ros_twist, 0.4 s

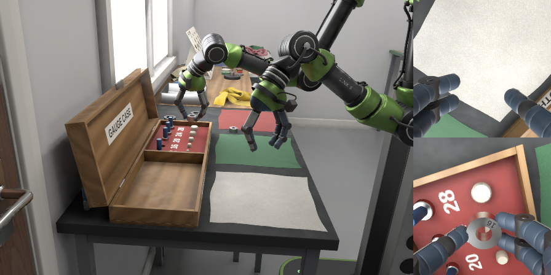R 608 -59 86, 0 -1 -100, -98 21 0, 25, tips 0 -21 145, 12 21 147, -12 20 146. L 397 273 132, -1 0 -100, 86 50 0, 44, tips 0 31 146, 12 -30 146, -12 -30 147. Base. Camera 497 1101 464, 5 -93 -36, -100 -6 3

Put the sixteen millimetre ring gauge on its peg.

right_twist: {linear: {x: -0.008, y: 0.178, z: -0.002}, angular: {x: -0.01, y: 0.00, z: 0.16}}
right_gripper: {position: 0.010}
right_thumb: {thumb_x: 0.000, thumb_y: 0.000, thumb_z: 0.000}
right_index: {index_x: 0.000, index_y: 0.000, index_z: 0.000}
right_middle: {middle_x: 0.000, middle_y: 0.000, middle_z: 0.000}
left_twist: {linear: {x: 0.000, y: 0.001, z: 0.000}, angular: {x: 0.00, y: 0.00, z: 0.00}}
left_gripper: {position: 0.044}
left_thumb: {thumb_x: 0.000, thumb_y: 0.000, thumb_z: 0.000}
left_index: {index_x: 0.000, index_y: 0.000, index_z: 0.000}
left_middle: {middle_x: 0.000, middle_y: 0.000, middle_z: 0.000}
cmd_vel: {linear: {x: 0.000, y: 0.000}, angular: {z: 0.000}}
